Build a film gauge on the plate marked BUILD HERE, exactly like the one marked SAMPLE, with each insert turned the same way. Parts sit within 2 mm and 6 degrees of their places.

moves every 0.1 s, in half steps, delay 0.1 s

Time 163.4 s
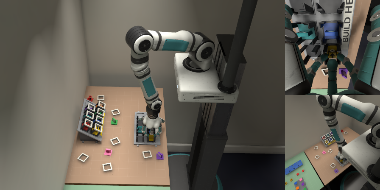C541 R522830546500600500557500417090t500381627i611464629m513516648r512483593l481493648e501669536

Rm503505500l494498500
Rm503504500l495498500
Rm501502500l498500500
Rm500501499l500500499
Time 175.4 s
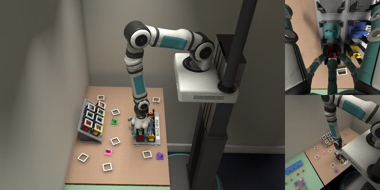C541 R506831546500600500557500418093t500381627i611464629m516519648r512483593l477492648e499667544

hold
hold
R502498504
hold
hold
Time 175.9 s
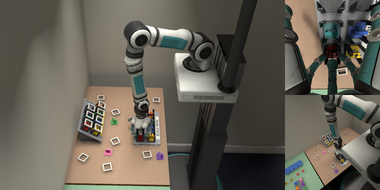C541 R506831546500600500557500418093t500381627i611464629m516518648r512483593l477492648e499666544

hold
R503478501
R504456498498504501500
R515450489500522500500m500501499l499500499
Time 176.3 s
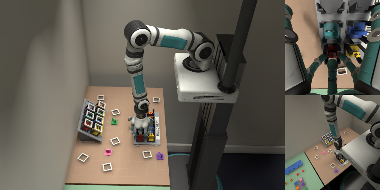C541 R505829546500600500557500418093t500381627i611464629m516518648r512483593l477492648e500665544

R527458477500544500500m500502499
R531474468500562500500l498500499
R532492465500570500500m500502500
R529500469500572500500
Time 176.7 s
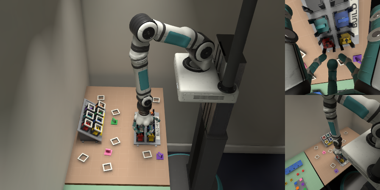C541 R509821542500600500536500407093t500381627i611464629m516519647r512483593l477492647e506656539

R529500473500574500500
R528500474498574501500
R528502474498574501500
R526504475499574498500
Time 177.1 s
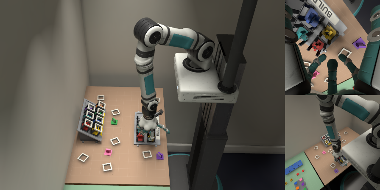C541 R516821534499600501474500403094t500381627i611464629m516520647r512483593l475492647e511656531

R525504473499574498500
R525506473498574501500
R526506475498574501500
R526504475500572500500
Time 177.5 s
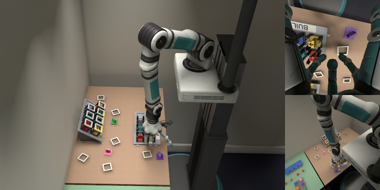C541 R522822528500600500426500432094t500381627i611464629m516521647r512483593l475492647e516658523

R526504475500568500500
R526504475498562501500
R524504476498556501500
R522506476499550498500
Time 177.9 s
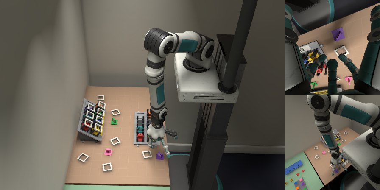C541 R527823522499600501402500478094t500381627i611464629m516521647r512483593l475492647e522659516

R521508479499542498500
R518510483500532500500
R515512489500524500500
R508508494498512501500
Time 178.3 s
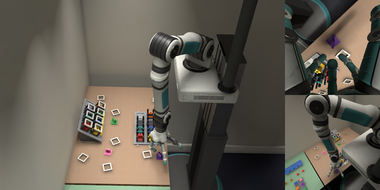C541 R532825517500600501401500511094t500381627i611464629m516521647r512483593l475492647e527661510

hold
R501498502500500500500
hold
hold
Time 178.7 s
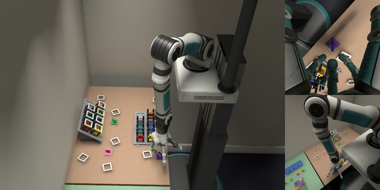C541 R532827516500600500401500516094t500381627i611464629m516521647r512483593l475492647e527662509

R503516501
R504530503500502500500
R502532504
R501526502
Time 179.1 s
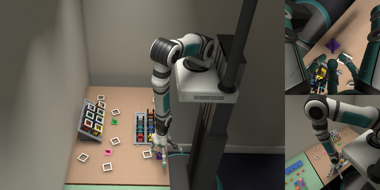C541 R533829516500600501401500516094t500381627i611464629m516521647r512483593l475492647e527666508

R502514504
hold
hold
Rm496496500l506502500
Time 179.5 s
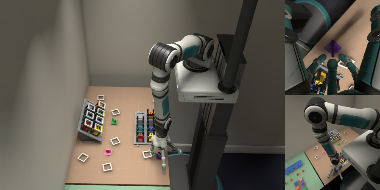C541 R533834516500600501401500517094t500381627i611464629m516521647r512483593l475492647e526670507

hold
Rm496495500
Rm497495500l506502500
Rm497495500l506502500
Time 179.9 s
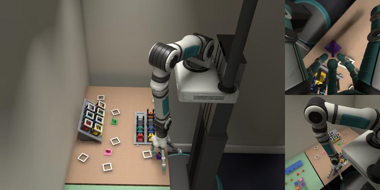C541 R533834516500600501401500517090t500381627i611464629m512517647r512483593l481494647e526670507

Rm497495500l506502500
Rm496495500l506502500
Rm496495500l506502500
Rm496495499l506502499
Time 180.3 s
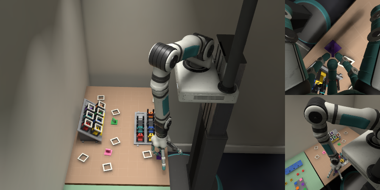C541 R533834516500600501401500517086t500381627i611464629m508511648r512483593l487496647e526670507

Rm497496499
Rm497496498l505502499
Rm495494497l506503499
R503496501m494493496l505503499
R503488501m493493496l507504497
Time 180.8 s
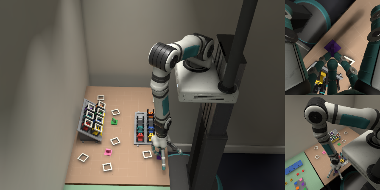C541 R533834516500600501401500517084t500381627i611464629m507508648r512483593l490496648e526670507

R500474504m491492495l509505495
R491456524500488500500m490492493l508505494
R480444547500476500500
R470446569500460500500
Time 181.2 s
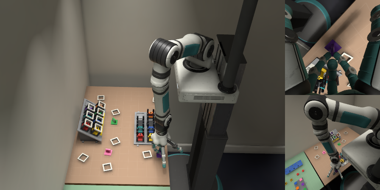C541 R532828518500600501401500513083t500381627i611464629m506507648r512483593l490496649e525664510

R465458580500446500500
R464470583500438500500
R467480580500436500500
R467488577500434500500
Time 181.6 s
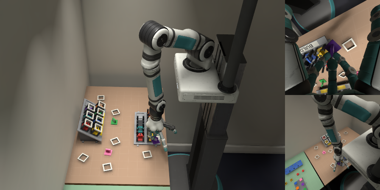C541 R524819534500600500403500476082t500381627i611464629m505507647r512483593l489496648e514655527

R467492575501432502500
R468494574501434502500
R468496574503436501500
R467496577503436501500
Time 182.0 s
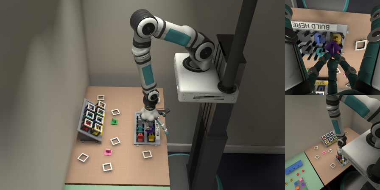C541 R516817550500600499427499431082t500381627i611464629m505507647r512483593l489496648e505653547

R467496580500436500500
R466496578500442500500
R469496570503452501500
R476504553503468501500
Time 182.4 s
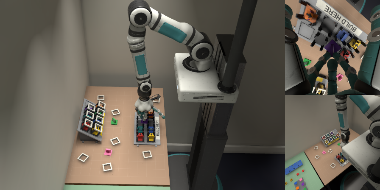C541 R509816567501600499467499406082t500381627i611464629m505507647r512483593l489496648e501652568

R484514536501480502500
R491512519501490502500
hold
hold
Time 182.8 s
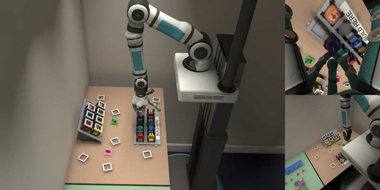C541 R504818576500600500484500401082t500381627i611464629m505507647r512483593l489496648e499654577

hold
hold
R501504502500502500500
R500512500500506500500
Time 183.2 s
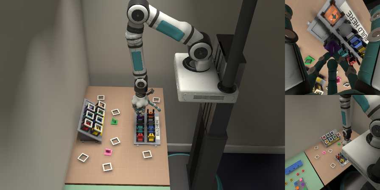C541 R504818576500600500484500401082t500381627i611464629m505507647r512483593l489496648e499654576

R500516500
R501520502
R501528502
R503534501
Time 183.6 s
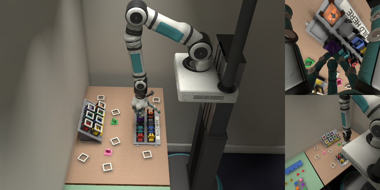C541 R504822576500600500481500402082t500381627i611464629m505507647r512483593l489496648e497657576

R503534501
R503528501
R502520499
R504512498
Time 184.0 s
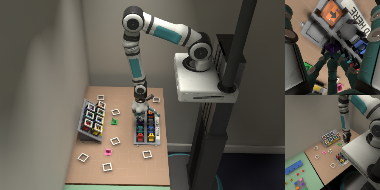C541 R504829576500600500481500402082t500381627i611464629m505507647r512483593l489496648e494665576

R503504501
Rm499500499l504502498
Rl506504497
Rm498500498l508505495
Rm503505501l504503497
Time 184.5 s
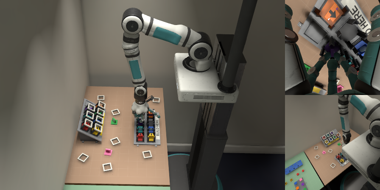C541 R504831576500600500481500402084t500381627i611464629m507508648r512483593l490496648e493667576

Rm503505500l500501498
Rm502505501l497499500
Rm502504500l494497501
Rm500500501l492495503
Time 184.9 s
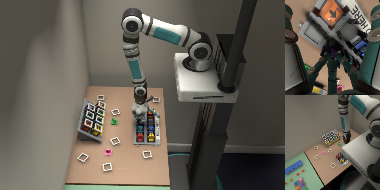C541 R504831576500600500481500402087t500381627i611464629m509513648r512483593l490497646e493667576

Rm499498500l493496504
Rm498495500l499499502
Rm499497500l503501500
Rl505502498
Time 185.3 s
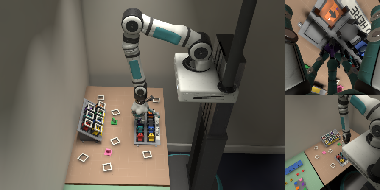C541 R504831576500600500481500402086t500381627i611464629m509511648r512483593l483494650e493667576

Rl507502497
Rm500501499l504502498
Rl501500499
Rl499500501
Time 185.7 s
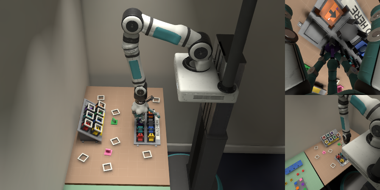C541 R504831576500600500481500402086t500381627i611464629m508510648r512483593l489496648e493667576

R503496501
R503478501
R499458503500504500500
R478452506498518501500l499500499
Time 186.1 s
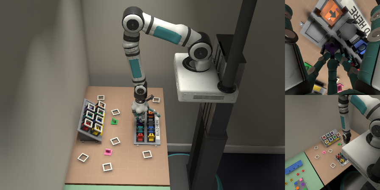C541 R504828575500600500481500402086t500381627i611464629m508511647r512483593l488496649e494665576

R455458508499536503500m501501500l497499500
R442476509499552503500m501502500l496499500
R438494509499562503500m501502499l497499499
R441502510499566503500
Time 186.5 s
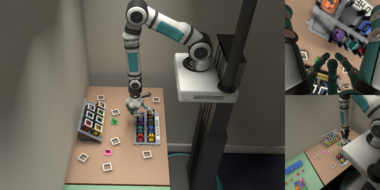C541 R496821577498600500457499410086t500381627i611464629m509511647r512483593l486495648e498656577

R444504508497566504500
R446504507497566504500
R447504509497566504500
R445502510497562504500
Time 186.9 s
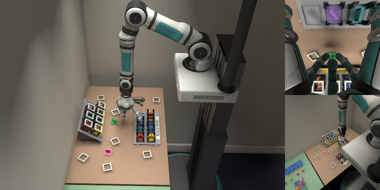C541 R481822578496600500415497448087t500381627i611464629m509513646r512483593l485495647e497658578

R447502509497558504500
R449504508497552504500
R451506509499544503500
R468510506504530503500
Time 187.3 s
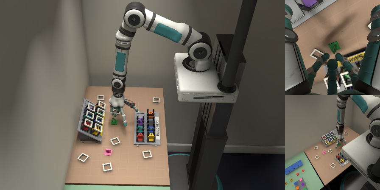C541 R469823580494600500401494488087t500381627i611464629m509513646r512483593l484495647e496661579

R484514503505516502500
R491516500505508502500
R494512501505506502500
hold
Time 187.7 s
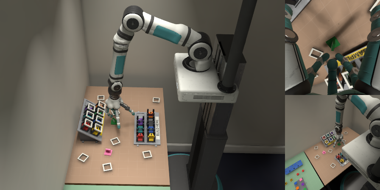C541 R464826581493600504400493499087t500381627i611464629m509513646r512483593l484495647e494665577

R501500502
hold
hold
R503514501
R503528501
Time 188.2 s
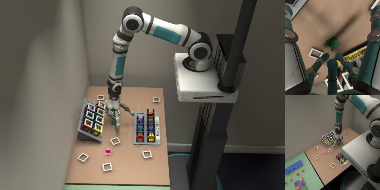C541 R464827581493600505400493500087t500381627i611464629m509513646r512483593l484495647e494665577

R503532501500502500500
R503526501
R503512501
R503502501
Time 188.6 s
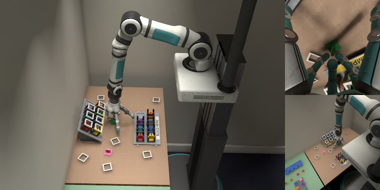C541 R464833581493600505400493501087t500381627i611464629m509513646r512483593l484495647e492671577

hold
hold
Rm496495500l506502500
hold
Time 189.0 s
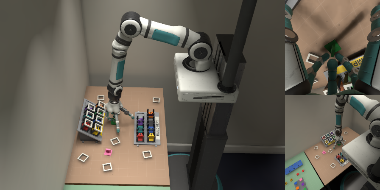C541 R464834581493600505400493501087t500381627i611464629m509513646r512483593l484495647e491672577

hold
Rm497496499l505502499
Rm497495499l506502498
Rm496495499l505503499
Rl505503499
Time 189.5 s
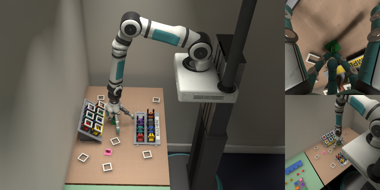C541 R464834581493600505400493501084t500381627i611464629m507509647r512483593l489496648e491672577

Rm494494497l506504498
Rm493493496l508506496
Rm492493495l510507494
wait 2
R503498501498500501500
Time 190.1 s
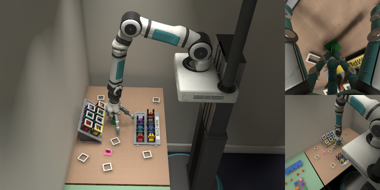C541 R464833581493600505400493501083t500381627i611464629m506508649r512483593l490496649e492672577

R503494501496500502500
R504494503
R504496503
hold
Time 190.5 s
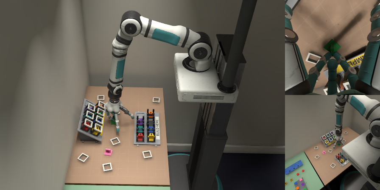C541 R464833581492600504400492501083t500381627i611464629m506507649r512483593l490497649e492671578

hold
R512488501497494499500
R520478500497490499500
R522474499496490500500
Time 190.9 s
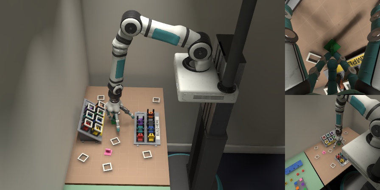C541 R465832581492600503400492499083t500381627i611464629m506507649r512483593l490497649e492670578

R532472498496482500500
R556468498499462498500
R575466496503446496500
R582468495504438498500
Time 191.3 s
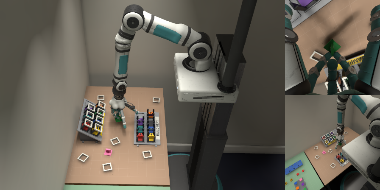C541 R472825580493600501402493482083t500381627i611464629m506507649r512483593l490497649e495663579

R581472493506434499500
R579476494507430501500
R587478493506418499500
R592482494504412500500
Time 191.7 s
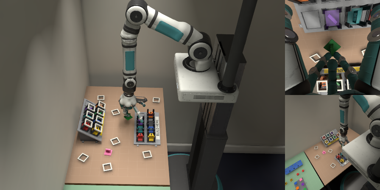C541 R487820579494600499418494443083t500381627i611464629m506507649r512483593l490497649e498656579

R582492497502424499500
R576498498498432501500
R575498496496436500500
R571498496496446500500
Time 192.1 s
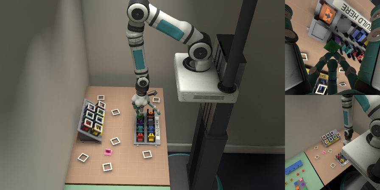C541 R506818577494600497465495406083t500381627i611464629m506507649r512483593l490497649e499654580

R562500495498458501500
R549500497498470501500
R534500497498482501500
R516500501
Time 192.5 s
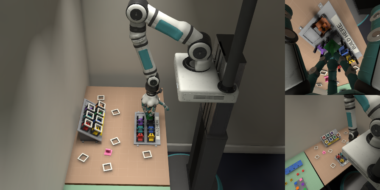C541 R518818576495600494496494400083t500381627i611464629m506507649r512483593l490497649e498656583

R505500502500498500500
hold
hold
R503500501500506500500
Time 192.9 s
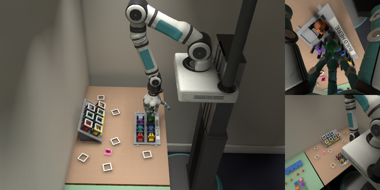C541 R521818576496600493502493400083t500381627i611464629m506507649r512483593l490497649e498657584

R502502499500512500500
R500502500500514500500
R501502502500514500500
R503502501499514498500
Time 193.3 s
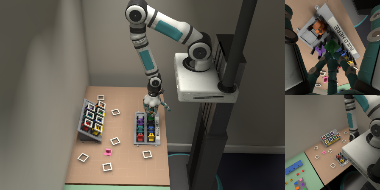C541 R521818576495600493495493400083t500381627i611464629m506507649r512483593l490497649e498658583

R502502499499514498500
R500502500500514500500
R501504502498512501500
R503508501498508501500
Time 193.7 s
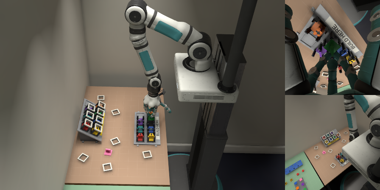C541 R520819576495600494484493402083t500381627i611464629m506507649r512483593l490497649e497659583

R503516501
R501526502
R503534501
R503534501
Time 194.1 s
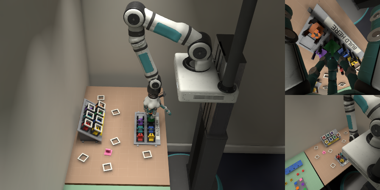C541 R520823576495600493481492402083t500381627i611464629m506507649r512483593l490497649e495663584

R503528501
R501518502
R503512501
hold
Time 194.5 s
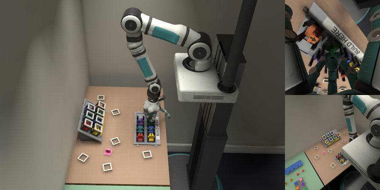C541 R520830576495600493481492402083t500381627i611464629m506507649r512483593l490497649e492671584

hold
Rm503505501l498499500
Rl495498501
Rm503505501l494498501
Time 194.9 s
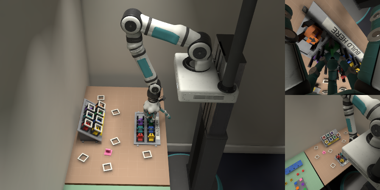C541 R521830576495600493481492402083t500381627i611464629m506507649r512483593l490497649e492671584

Rm504505500l494498501
Rm502501500l498499500
Rm500499500l502500500
hold
